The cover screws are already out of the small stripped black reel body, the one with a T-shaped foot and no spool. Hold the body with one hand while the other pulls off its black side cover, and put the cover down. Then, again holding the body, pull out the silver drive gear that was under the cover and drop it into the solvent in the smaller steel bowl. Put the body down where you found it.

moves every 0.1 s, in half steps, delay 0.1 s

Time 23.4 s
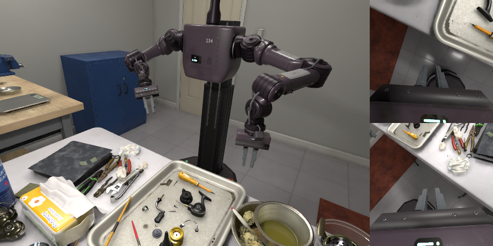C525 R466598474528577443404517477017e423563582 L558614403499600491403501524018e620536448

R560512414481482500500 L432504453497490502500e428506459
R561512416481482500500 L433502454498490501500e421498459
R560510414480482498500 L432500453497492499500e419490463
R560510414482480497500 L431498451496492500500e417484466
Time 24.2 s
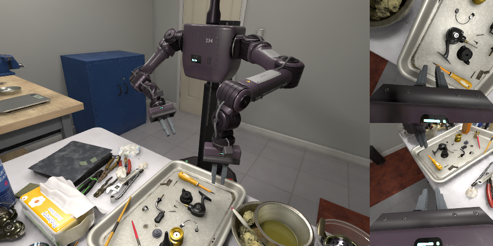C525 R493604435547560435416508446017e438576551 L528615381499599488401500510018e585532435

R555502417480484498500 L450494467497494499500
R551502422483484499500 L466494479498496501500
R540500438486486499500 L483496491
R528498457490492499500 L495498499
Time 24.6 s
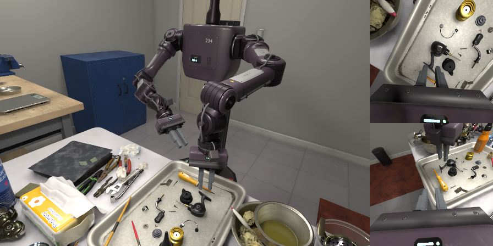C525 R504605418555552435423501436017e446574536 L520615375499599487400500507018e573532434

R514498480495496499500
R501496495
hold
hold
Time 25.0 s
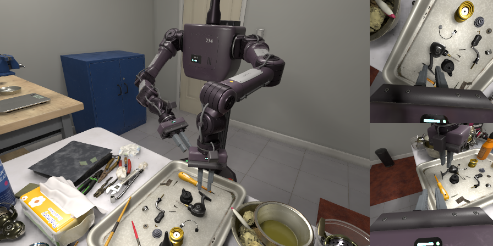C525 R506605415557550435425500434017e448574533 L519615375499599487400500507018e573532434

hold
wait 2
R499496505 L501496506
L502494508
L501496506
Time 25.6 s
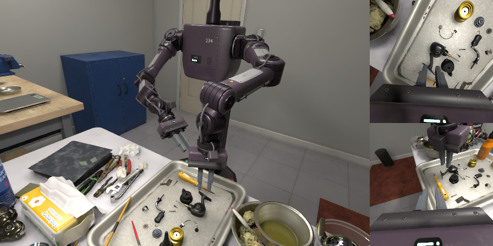C525 R506604415557550435425500434017e448574534 L520614375499599487400500507018e574532434

hold
hold
L498506501
L499514498
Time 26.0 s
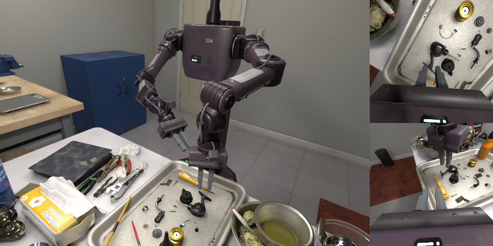C525 R506604415557550435425500434017e448574534 L519616375499599487400500507018e573532434

L498526497
L499534494
L499536494
L498530497
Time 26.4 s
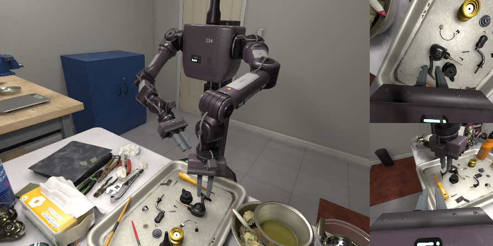C525 R506604415557550435425500434017e448574534 L519623373499599487400500507018e569535435

L500524500
L501516502
L501510502
hold
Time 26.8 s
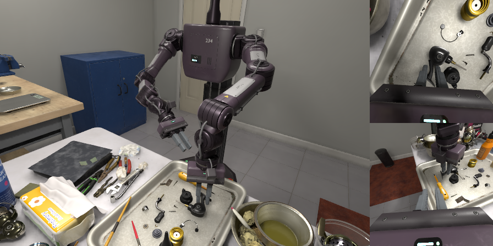C525 R506604415557550435425500434017e448574534 L519627373499599487400500507018e566537436

L500500504
L500498504500500500482
hold
hold
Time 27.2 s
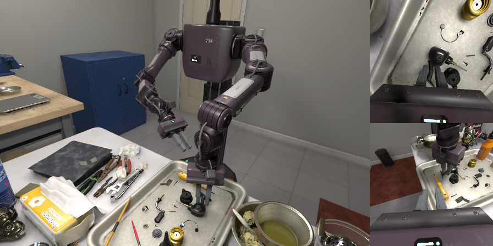C525 R506604415557550435425500434017e448574534 L519627372499599487400500507018e566537436

hold
hold
hold
hold
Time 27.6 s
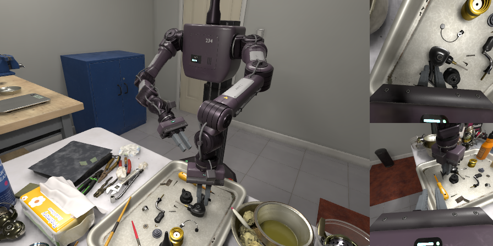C525 R506604415557550435425500434017e448574534 L519627373499599487400500507012e566537436

hold
hold
hold
L501496506
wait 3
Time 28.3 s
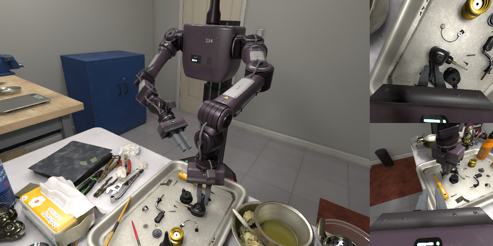C525 R506604415557550435425500434017e448574534 L519627373499599487400500507012e566537436

L500490504
L500482504
L501464506
L499450510
L496446524
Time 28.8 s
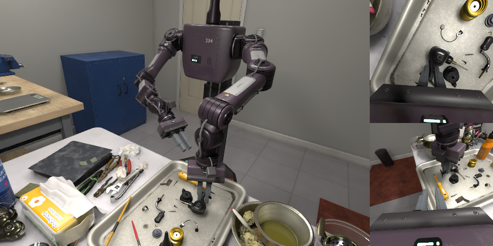C525 R506604415557550435425500434017e448574534 L519622373499599487400500507012e569534435

L491452543500502500500
L486462562e536490497
L483474576498502501500e533484496
L482482583500502500500e524480497
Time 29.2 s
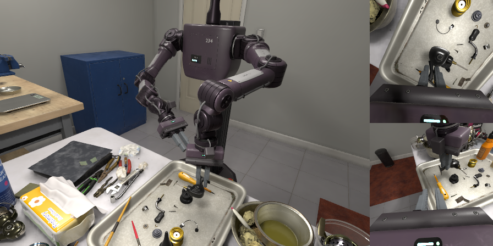C525 R506604415557550435425500434017e448574534 L516613385498599486400500508012e578531434

L482486579500502500500e512480497
L485490560500502500500e503486498
L490492541e500498500
L496496521e496504500
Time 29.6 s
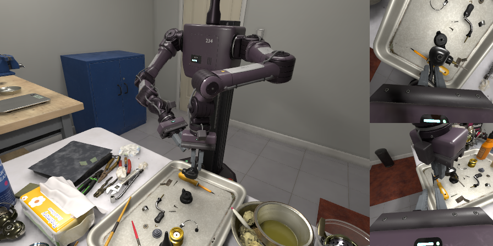C525 R506604415557550435425500434017e448574533 L513611398498599486400500510012e582528434

Le493502500
hold
L499496503
R501498502
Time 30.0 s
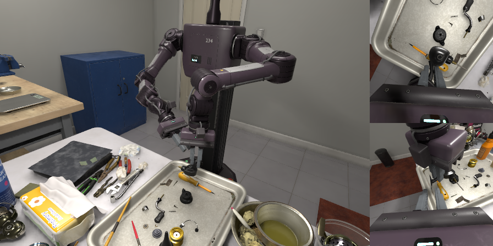C525 R506604415557550435425500434017e448574533 L513611399498599486400500510012e582528434

R505504497499500498500
R511510491
R518514484496500498500
R523516479496498498500
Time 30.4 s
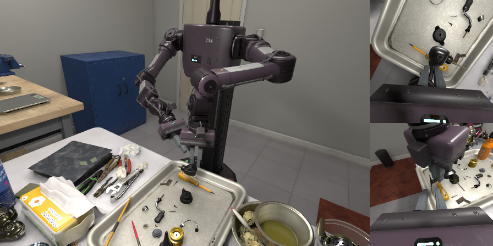C525 R508606413557549434425500434017e450574532 L513611399498599486400500510012e582528434

R521516480
R516510483499500498500
R509508492
R505504497
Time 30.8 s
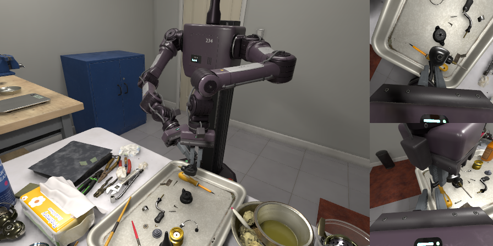C525 R512610408558547434425501434017e454573528 L513611399498599486400500510012e582528434

hold
hold
R499498503498500501483
hold
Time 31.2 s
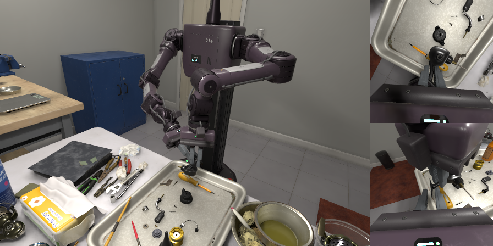C525 R512610408558547434425500434017e455573528 L513611399498599486400500510012e582528434

R499498503
hold
hold
hold
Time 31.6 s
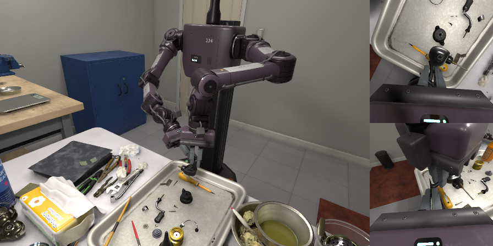C525 R512610408558547434425500434003e455573528 L513611399498599486400500510012e582528434

hold
hold
L499498503500500500510
L499498503500500500507
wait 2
